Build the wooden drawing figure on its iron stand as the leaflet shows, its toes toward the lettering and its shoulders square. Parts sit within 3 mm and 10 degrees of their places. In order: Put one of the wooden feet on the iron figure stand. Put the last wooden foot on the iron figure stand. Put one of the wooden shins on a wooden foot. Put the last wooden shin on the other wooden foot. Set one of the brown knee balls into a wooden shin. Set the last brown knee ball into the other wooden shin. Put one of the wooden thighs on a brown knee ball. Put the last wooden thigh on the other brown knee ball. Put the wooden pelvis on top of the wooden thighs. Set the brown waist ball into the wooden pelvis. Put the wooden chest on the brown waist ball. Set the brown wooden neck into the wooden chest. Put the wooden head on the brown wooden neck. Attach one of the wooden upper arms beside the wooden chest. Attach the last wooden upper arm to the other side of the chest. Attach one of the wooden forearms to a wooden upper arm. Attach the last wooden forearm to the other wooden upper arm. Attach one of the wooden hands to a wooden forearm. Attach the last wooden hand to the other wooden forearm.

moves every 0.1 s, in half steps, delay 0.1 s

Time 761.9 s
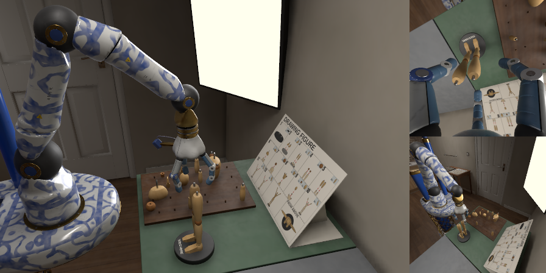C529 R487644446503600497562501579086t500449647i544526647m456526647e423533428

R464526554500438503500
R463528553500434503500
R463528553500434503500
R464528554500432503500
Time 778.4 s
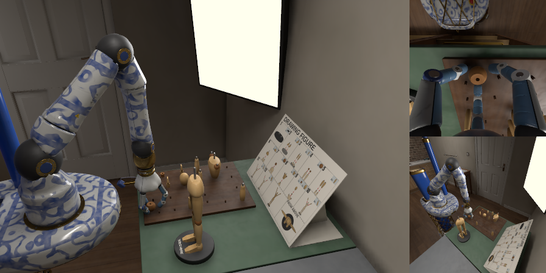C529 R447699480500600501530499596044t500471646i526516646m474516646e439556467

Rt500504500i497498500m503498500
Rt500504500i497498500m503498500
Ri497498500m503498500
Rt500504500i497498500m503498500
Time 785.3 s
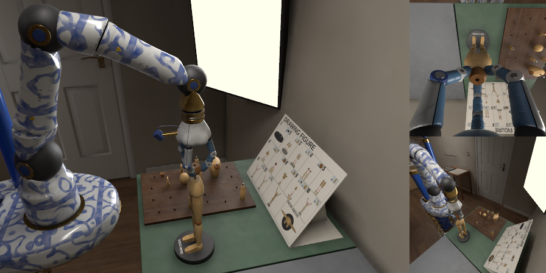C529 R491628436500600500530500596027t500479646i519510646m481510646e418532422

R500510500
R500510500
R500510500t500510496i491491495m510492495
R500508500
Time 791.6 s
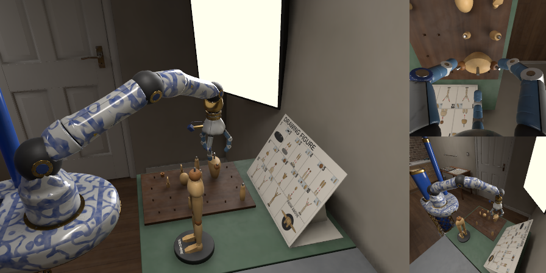C529 R506673530500600500531500595083t500450647i542524646m457525646e458582470

R500546500t500505500i496498500m504497500
R500544500t500505500i496498500m504497500
R500538500t500505500i496498500m504497500
R500530500t500505500i496498500m504498500
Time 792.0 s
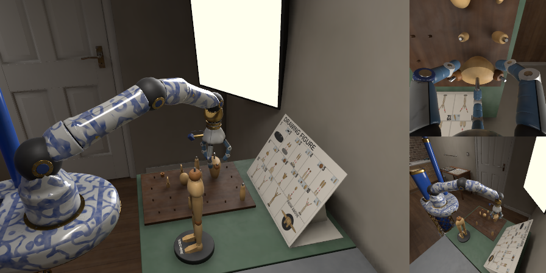C529 R506684530500600500531500595073t500456647i538522646m461522646e459588471

R500516500t500505500i496497500m504498500
Rt500505500i496497500m504498500
R501500499t500505500i496498500m504498500
Rt500505500i496498500m504498500
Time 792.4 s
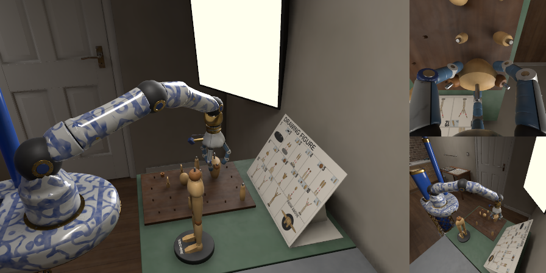C529 R506687530500600500531500595062t500461647i534520646m465520646e459590472

R500500500t500505500i496498500m504498500
Rt500505500i496498500m504498500
Rt500503499i497498499
Rt500508498i489494497m511494497
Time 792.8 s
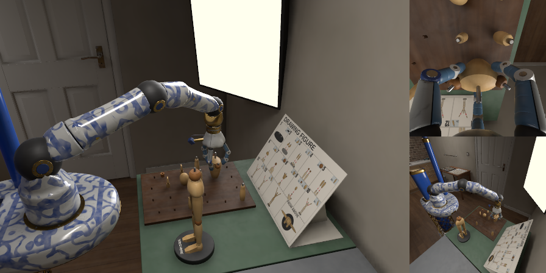C529 R506687530500600500531500595056t500466647i532518647m468519647e459590472

Rt500514495i482490493m518489493
Rt500515495i481490493m521488492
R500496500
R500480497i482492494
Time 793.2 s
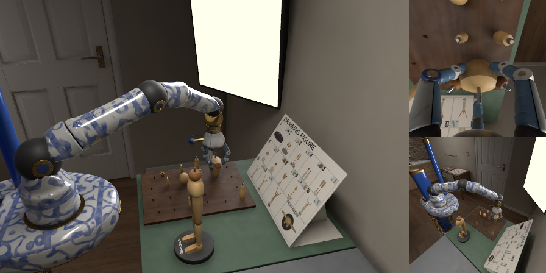C529 R506687530500600500531500595052t500468646i530516646m469518646e459590472

R498464493i482493494m520488492
R496452478
R493444458
R489434444
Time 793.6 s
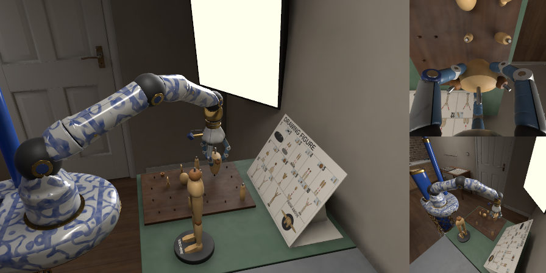C529 R506679526501600500531499595052t500468646i530516646m469518646e459584469

R487428431i481494494m520487492
R486430427
R487430426499502501500
R487430426i482494494m520488493
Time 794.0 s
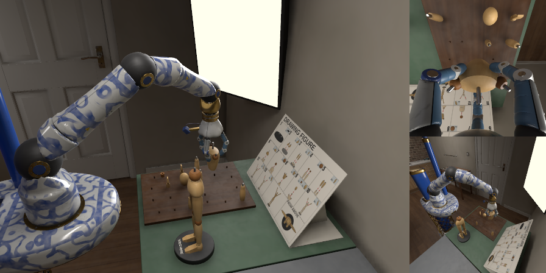C529 R503664511501600501531499595052t500468646i529516646m468518646e455566458

R487430426
R487430426
R487432426
R487432426
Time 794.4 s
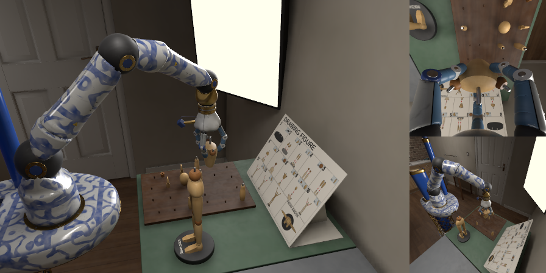C529 R500648495501600501532499595052t500468646i529516646m468518646e448551445

R487432426i482495494
R487430426499502501500
R487430426
R487432428
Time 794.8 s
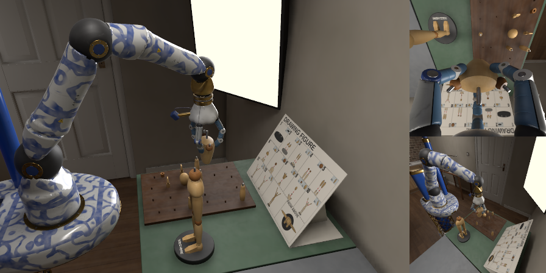C529 R498633478502600501532499595052t500468646i529517646m467518647e437541434

R487430426
R487432426
R487430426
R487430426500502503500m521489492
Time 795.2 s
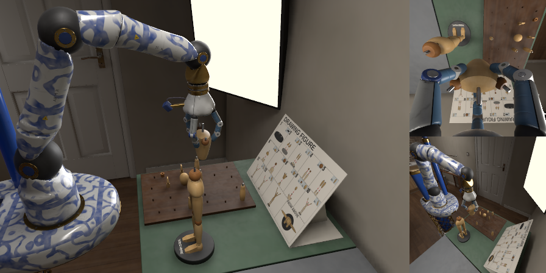C529 R495618462501600500532499595052t500468646i529517646m467518647e425534428

R487432426
R490434425
R488436427
R489448435
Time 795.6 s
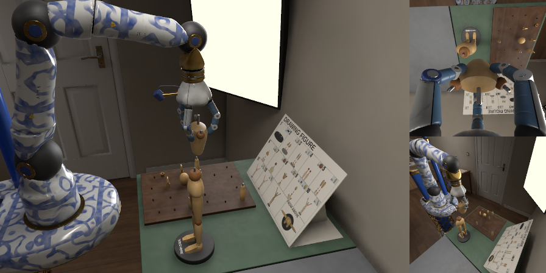C529 R492604445501600501533499594052t500468646i529517646m467518647e414530425

R492464449
R496490469
R498510487
Rt499512497i482495495m522489492
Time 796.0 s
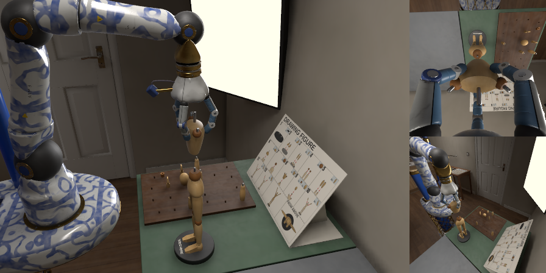C529 R490599436500600501533499594052t500468646i529517646m467518647e410529424

R500502500
hold
hold
hold
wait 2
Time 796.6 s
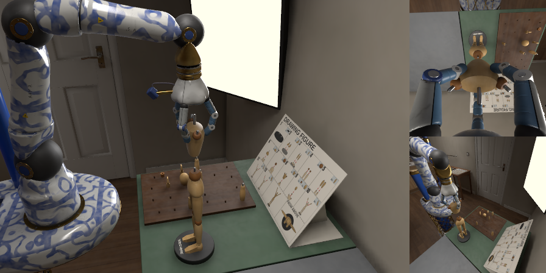C529 R490600436500600500533500594052t500469646i529518646m468519647e410529424

R499506499500500497500
R497516497501498493500t499511496
R494526497501496493500
R494532497503496494500
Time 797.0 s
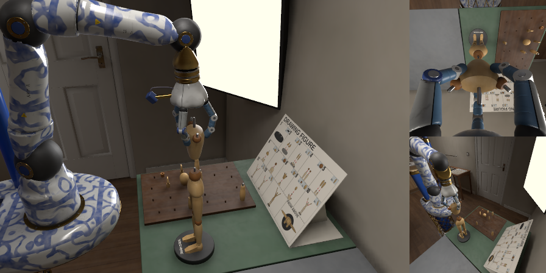C529 R490602436504600501532498595052t500469646i529518646m468519647e408529424

R497532497
R499528499
R500518500
R500510500
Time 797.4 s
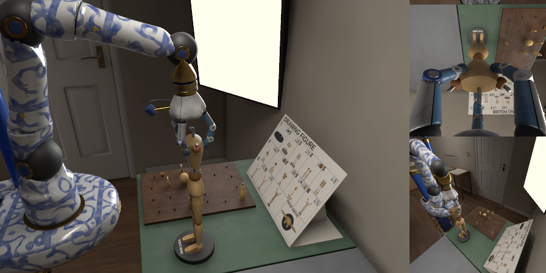C529 R490609435505600502531497595052t500469646i529518646m468519647e407529424

R500504500
hold
Rt499510496i482495494m522489491
hold
hold
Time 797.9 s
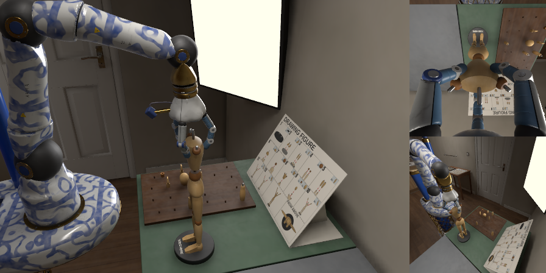C529 R490610435505600502531497595052t500469646i529518646m468519647e408529424

R500502500
R500504500
R500506500
R499506499
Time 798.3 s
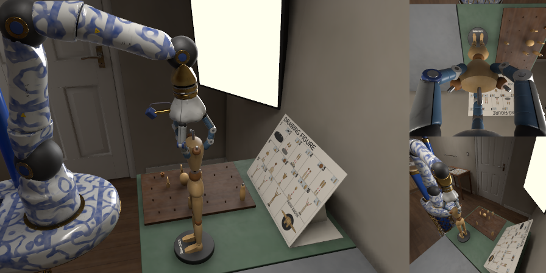C529 R490611435505600502531497595052t500469646i529518646m468519646e408529424

R499506499
R500506500
R500498500t499509497i483495495m522490492
hold
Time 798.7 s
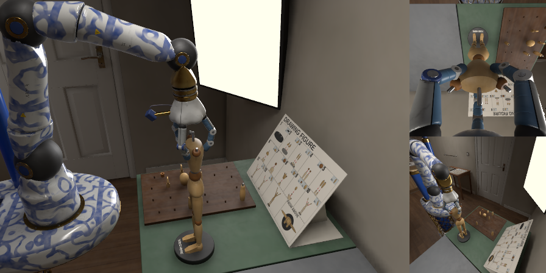C529 R490612435505600502531497595052t500469646i529518646m468519646e408529424

hold
hold
hold
hold
R500484500
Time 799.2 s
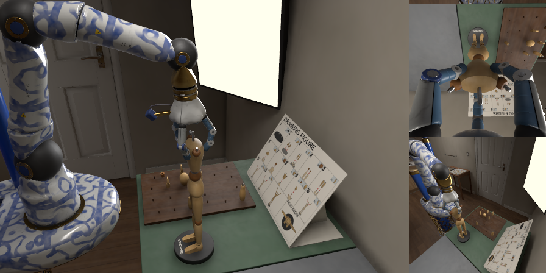C529 R490612435505600502531497595052t500469646i529518646m468519646e408529424

R500468500
R500462500t499509497i482496494
R500460500
R500462500
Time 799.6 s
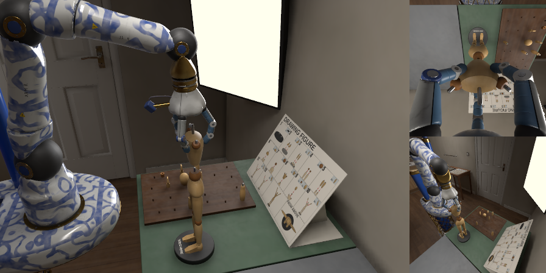C529 R490605435505600502531497595052t500469646i529518646m468519646e407529424

R500466500
R500480500
R500494500
hold
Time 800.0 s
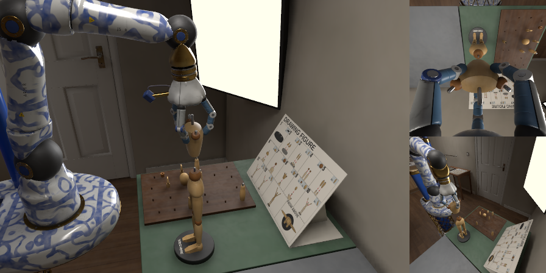C529 R490600435505600502531497595052t500469646i529518646m468519646e406528425

hold
R500498500
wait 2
R500508500
R499518501
R499526501
R499532501
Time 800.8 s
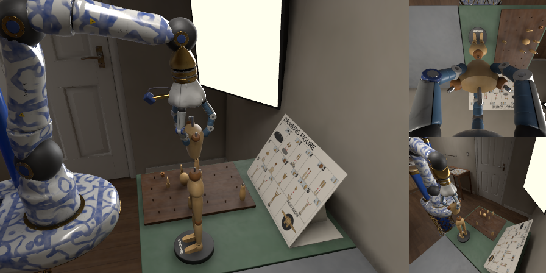C529 R490602435505600502531497595052t500469646i529518646m468519646e406529425

R500532500
R500528500
R500518500
R500510500
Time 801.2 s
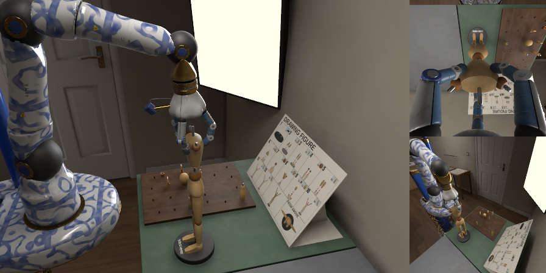C529 R490609436505600502531497595052t500469646i529518646m468519646e407529424

R500504500
hold
hold
hold
R500502500
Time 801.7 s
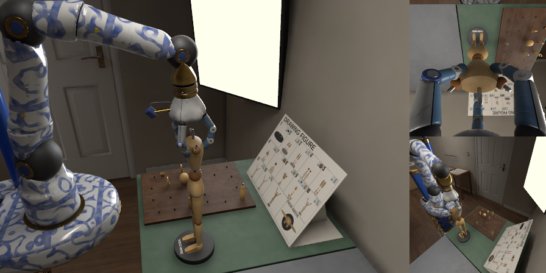C529 R490610436505600502531497595052t500469646i529518646m468519646e408529424

R500504500
R499506499
R499506499t499508498i481497494m523490492
R500506500
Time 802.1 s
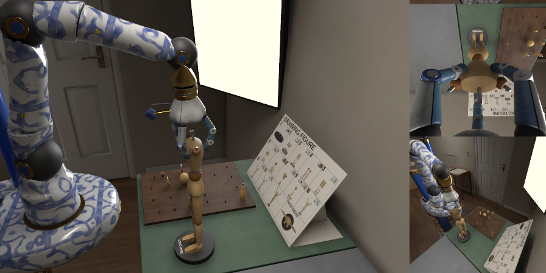C529 R490612436505600502531497595052t500469646i529518646m468519646e408529424

R500506500
R500506500
R500508500
R500508500
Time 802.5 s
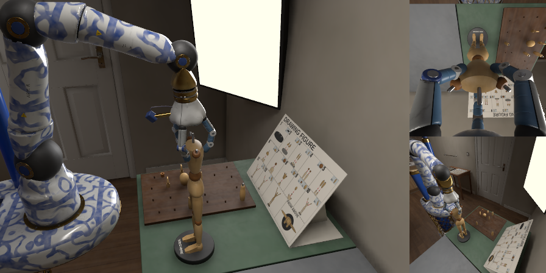C529 R490613436505600502531497595052t500469646i529518646m468519646e408529424

R500506500
hold
R500502500
hold
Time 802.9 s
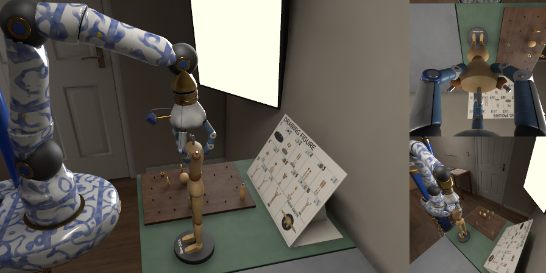C529 R490615436505600502531497595052t500469646i529518646m468519646e409529424

R500498500
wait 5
R499500499t499507498i485495496m520492494
Rt500503499i493499498m508496498
Rt500499500i500501500m499500500
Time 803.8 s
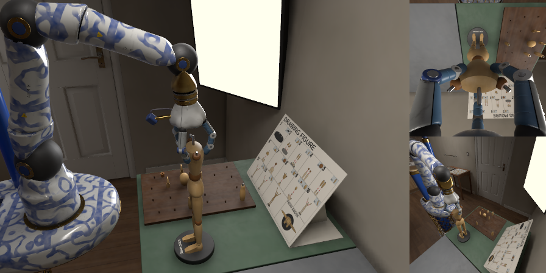C529 R490615436505600502531497595052t500468646i529518646m468519646e409529424

Rt500499500i501501500
Rt500498500i501501500m499501500
Rt500498500i502501500m499501500
Rt500495500i504502500m497502500
Rt500488500i509505500m491506500
Rt500485500i512506500m489507500
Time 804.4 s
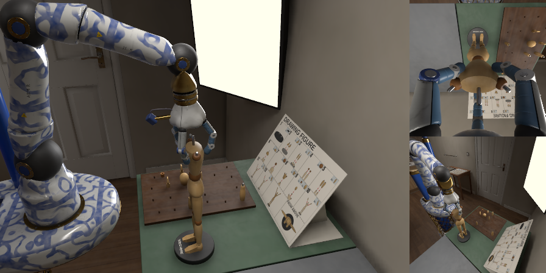C529 R490615436505600502531497595061t500464646i532520646m464521646e409529424

Rm492504500
Rt500493500m497501500
hold
R500498500
R500482500
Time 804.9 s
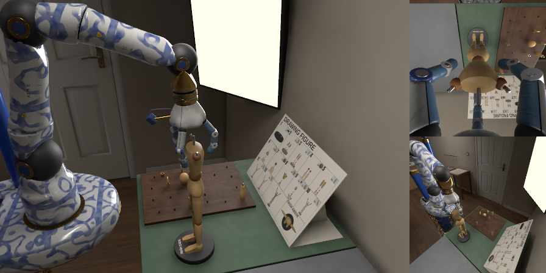C529 R490615436505600502531497595085t500450646i543525646m455526646e409529424

R497460500
R496442499
R494436500
R492452512
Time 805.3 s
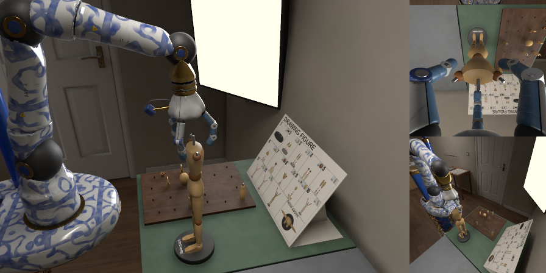C529 R489607436505600502531497595085t500449646i543525646m456526646e406529425

R488478527
R482508546
R474530563
R472544575
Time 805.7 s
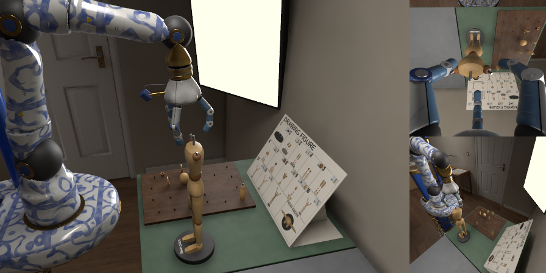C529 R486602441505600502531497595085t500449646i543525646m456526646e403528426

R471554576
R471558576
R471560576500500503500
R471560576
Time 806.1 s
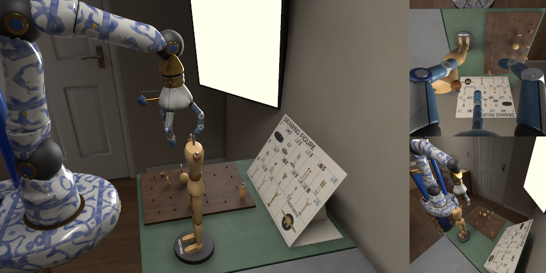C529 R480613458505600501531497595085t500449646i543525646m456526646e404528428

R472560575
R471560576
R471560576501498501500
R474560576
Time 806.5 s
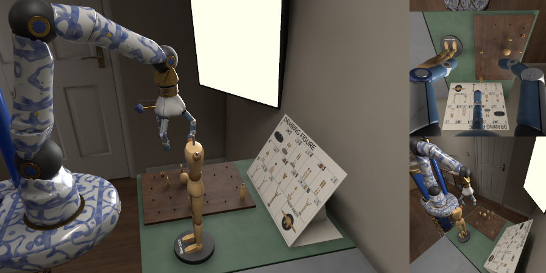C529 R473627476504600501531498595085t500449646i543525646m456526646e411530431

R472560575
R472560575500500500500
R472560575
R474560576501500501500
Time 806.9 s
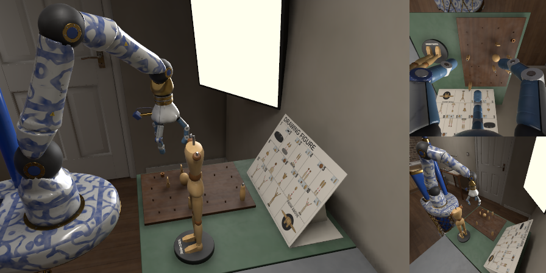C529 R466641493503600500530499595085t500449646i543525646m456526646e423534438

R474560576
R473562573501500501500
R473566571
R476570568
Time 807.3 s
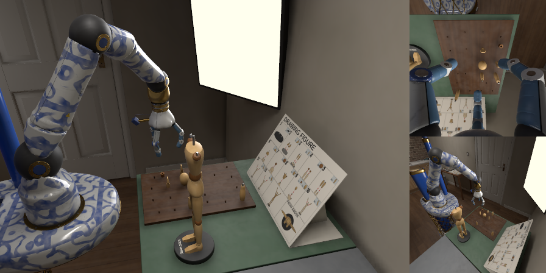C529 R460655510501600500531500595085t500449646i543525646m456526646e433542450

R477574563
R481578556501498501500
R484580547
R489582536
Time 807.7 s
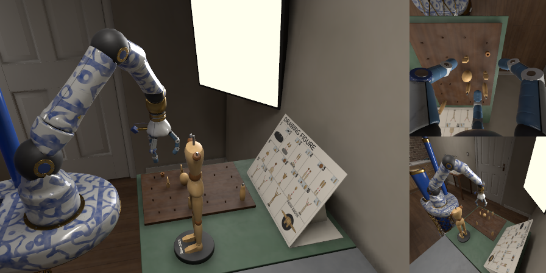C529 R454671524500600500530500595085t500449646i543525646m456526646e438554465

R493582526
R498572514
R500554506
R501530499
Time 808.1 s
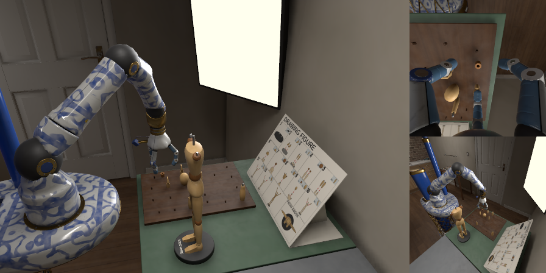C529 R452689530500600500530500595085t500449646i543525646m456526646e441566476

R501508499
hold
hold
hold
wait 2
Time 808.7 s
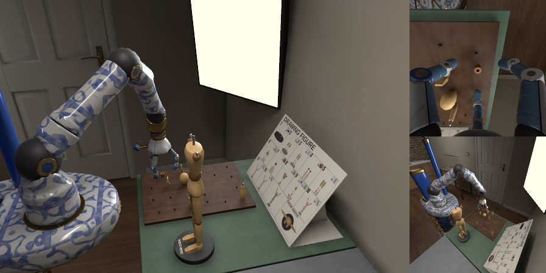C529 R452693530500600501530499595085t500449646i543525646m456526646e441568478

R500502500t500505500i496497500m504498500
R500506500t500510500i491495500m509495500
R500506500t500512500i490494500m511494500
R500506500t500512500i490494500m510494500
R500506500t500511500i490494500m510494500
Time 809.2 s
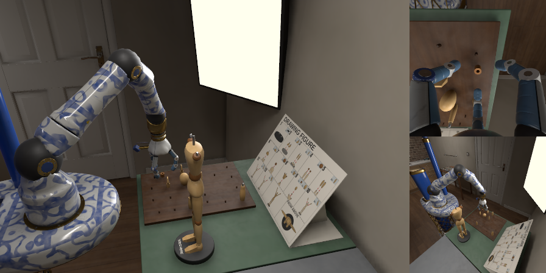C529 R452694530500600501530499595069t500458646i537521646m462522646e442569478

R501504501t500511500i490494500m510494500
R501504501t500511500i490494500m510494500
R501506499t500511500i490494500m510494500
R500506500t500511500i490494500m510494500
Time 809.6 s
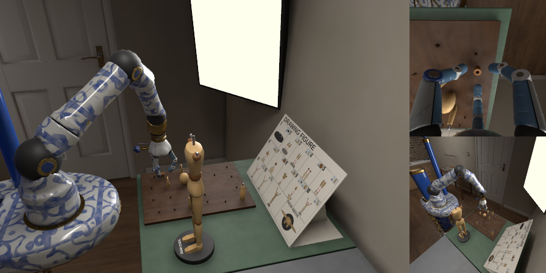C529 R452696530500600501530499595043t500471646i526515646m473515646e442570479

R500506500t500511500i490494500m510494500
R500506500t500501500i499499500m502499500
R500504500t500505498i493496497m507496497
R500504500t500503500i497498500m503498500
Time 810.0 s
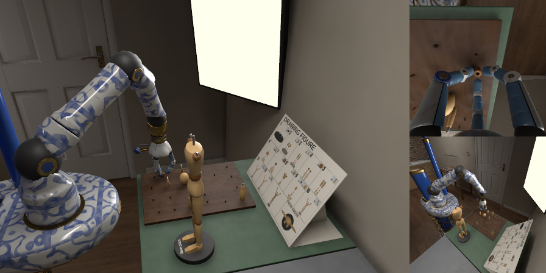C529 R452697530500600501530499595020t500483646i516509647m484509647e442571480

R500506500t500503500i496498499m504498499
R500506500t500505498i493496497m508496497
R501504499t500501501i499500501m502499501
R500504497t500503499i496498499m504498499
